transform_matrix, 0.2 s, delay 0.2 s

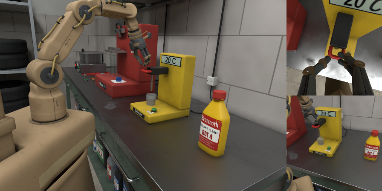R 442 -212 1141, 36 -21 -91, -48 -88 1, 15, tips 0 -15 122, 10 14 123, -10 15 123. Camera -411 -453 1244, 92 25 -29, 28 -96 4
matrix: 0.797 -0.482 0.364 0.442 -0.436 -0.876 -0.207 -0.212 0.419 0.006 -0.908 1.141; gripper: 0.015; thumb: 0.000 -0.015 0.122; index: 0.010 0.014 0.123; middle: -0.010 0.015 0.123

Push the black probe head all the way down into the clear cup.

matrix: 0.794 -0.482 0.370 0.445 -0.435 -0.876 -0.208 -0.214 0.424 0.005 -0.905 1.140; gripper: 0.000; thumb: 0.000 -0.007 0.122; index: 0.010 0.006 0.123; middle: -0.010 0.007 0.123
